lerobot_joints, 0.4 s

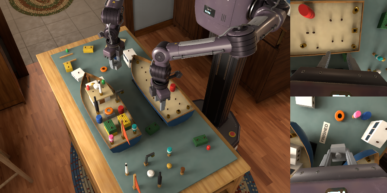R joints 98 54 -113 93 -74 4 29, 501 -309 123, 0 0 -100, -99 -17 0, 39. L joints 99 10 -115 75 -69 15 133, 537 40 132, 0 0 -100, 39 92 0, 50. Torso joints 824. Base. Camera 1167 612 1135, -46 -48 -75, -72 70 -1
{"right_j1.pos": 98.3, "right_j2.pos": 53.6, "right_j3.pos": -112.7, "right_j4.pos": 92.9, "right_j5.pos": -73.5, "right_j6.pos": 3.6, "right_j7.pos": 29.4, "right_grip.pos": 36, "left_j1.pos": 99.3, "left_j2.pos": 10.1, "left_j3.pos": -115.1, "left_j4.pos": 75.5, "left_j5.pos": -69.2, "left_j6.pos": 14.7, "left_j7.pos": 133.0, "left_grip.pos": 45, "t1.pos": 823.8, "forward.pos": 0.0, "left.pos": 0.0, "turn_left.pos": 0.0}

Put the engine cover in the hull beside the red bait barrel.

{"right_j1.pos": 103.3, "right_j2.pos": 43.6, "right_j3.pos": -115.3, "right_j4.pos": 101.4, "right_j5.pos": -72.4, "right_j6.pos": 6.0, "right_j7.pos": 55.4, "right_grip.pos": 28, "left_j1.pos": 93.6, "left_j2.pos": 4.9, "left_j3.pos": -117.8, "left_j4.pos": 57.4, "left_j5.pos": -67.8, "left_j6.pos": 17.1, "left_j7.pos": 135.8, "left_grip.pos": 45, "t1.pos": 822.4, "forward.pos": 0.1, "left.pos": -0.1, "turn_left.pos": 0.0}
